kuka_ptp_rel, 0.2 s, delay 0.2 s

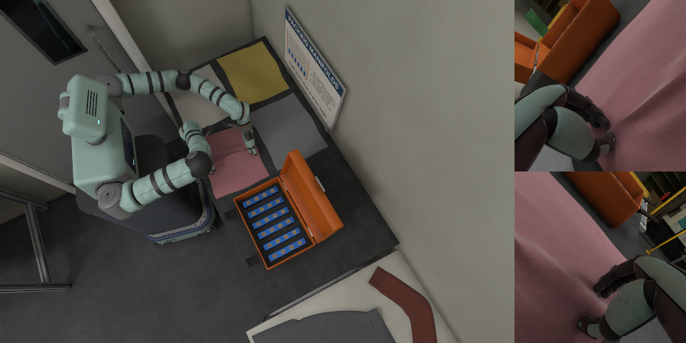R joints 111 21 -109 108 -120 110 -30, 370 -65 12, 0 -1 -100, 17 -99 1, 35, tips 13 18 104, 18 64 105, 4 66 105. L joints 73 26 -58 69 104 -68 -14, 558 -34 11, 1 -1 -100, -17 98 -1, 13, tips 14 -32 101, 17 -53 103, 4 -63 104. Torso joints 226. Base. Camera 541 -613 1319, 1 34 -94, 97 -24 -7

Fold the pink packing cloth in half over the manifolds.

R: GRIP(53.9)
R: SET_thumb({thumb_x -1.0, thumb_y -3.1, thumb_z -0.3})
R: SET_index({index_x 0.0, index_y 1.3, index_z 0.0})
R: SET_middle({middle_x 0.0, middle_y 1.0, middle_z 0.1})
L: GRIP(19.0)
L: SET_thumb({thumb_x -0.6, thumb_y 1.2, thumb_z 0.7})
